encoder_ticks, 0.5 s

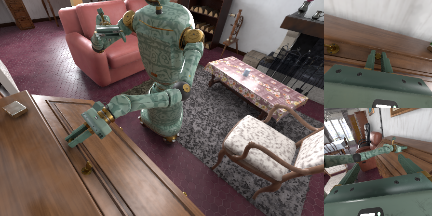R joints 56 39 -23 146 -132 65 -3, 461 -47 1106, 43 90 -10, 90 -43 5, 110. L joints 76 25 -50 65 20 -34 -128, 873 215 954, 97 -13 -21, -13 -99 1, 17. Torso joints 218. Camera 922 608 1406, -58 -41 -70, -62 78 6
2682,2489,1785,3710,542,2782,2011,110,2912,2330,1478,2783,2278,1667,595,17,218

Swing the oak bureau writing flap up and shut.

2682,2491,1788,3710,543,2783,2013,110,2912,2321,1477,2776,2278,1668,592,46,218
